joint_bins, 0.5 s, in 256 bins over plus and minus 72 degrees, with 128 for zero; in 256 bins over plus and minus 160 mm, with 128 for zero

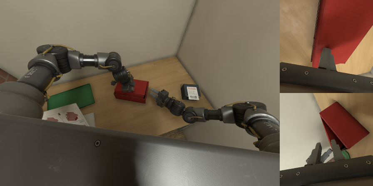R joints 48 31 -114 95 35 -14 -18, 501 -27 915, 60 74 -29, -42 -1 -91, 28. L joints 71 26 -99 99 -60 -23 63, 504 117 918, 16 -21 -96, 98 -3 17, 0. Torso joints 885. Base. Head 8 60. Camera 115 8 1564, 49 7 -87, 14 -99 0

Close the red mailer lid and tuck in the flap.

120 143 130 144 144 102 114 65 124 127 124 124 135 126 123 0 128 128 128 128 128 128
